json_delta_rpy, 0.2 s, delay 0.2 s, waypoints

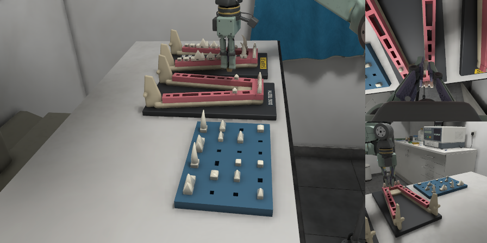R 637 -78 119, 0 1 -100, -22 -97 -1, 11. Camera 599 960 538, 16 -84 -52, -99 -15 -7

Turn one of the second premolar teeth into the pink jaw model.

{"arm": {"position": {"x": 0.1, "y": -11.1, "z": -6.0}, "rotation": {"roll": -0.2, "pitch": -0.3, "yaw": 2.2}, "grip": 0.07}}
